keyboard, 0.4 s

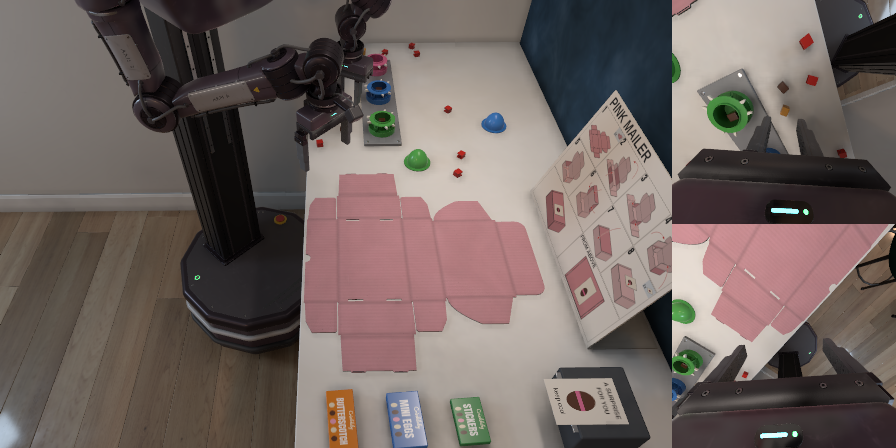R -26 715 829, 0 100 0, -71 0 -71, 110. L 30 810 1155, 0 100 0, -88 0 47, 36. Base. Camera 1698, 0 75 66, 100 1 0

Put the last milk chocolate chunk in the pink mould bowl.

L> a6 f1 s11 e11
